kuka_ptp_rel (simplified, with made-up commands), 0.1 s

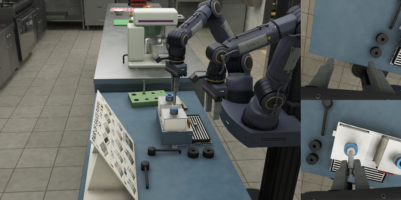R joints -35 43 11 77 -23 75 32, 439 81 256, 1 1 -100, 34 -94 0, 11. L joints -1 -2 -14 108 -22 71 3, 341 353 270, 0 0 -100, 17 -98 0, 58. Torso joints 529. Base. Camera 668 1473 820, -8 -91 -40, -100 8 1

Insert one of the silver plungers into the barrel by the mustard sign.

R: PTP_REL {A1 0.25, A2 0.65, A3 -0.21, A4 1.03, A5 -0.25, A6 -1.67, A7 0.22}
R: GRIP(0.2)
